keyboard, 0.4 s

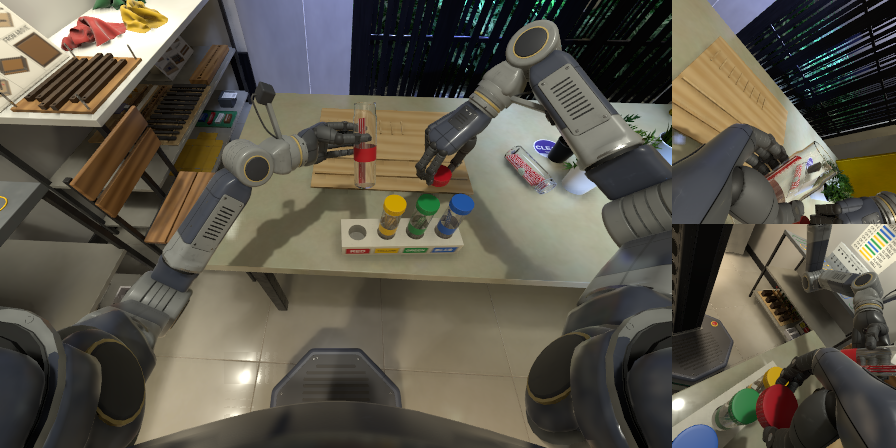R 220 407 391, 0 100 0, -90 0 -43, 44, tips 15 16 124, 24 74 126, 6 75 125, -10 43 56, -22 42 51. L 54 346 441, 100 1 5, 5 -42 -91, 41, tips 15 -18 124, 21 -74 125, 4 -74 125, -13 -74 121, -27 -69 109. Base. Head 0 57. Camera 670, 0 84 54, 100 0 0

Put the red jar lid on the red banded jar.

R> a1 x15 L> x15 little -1 -1 0 B -37 25 -2.4
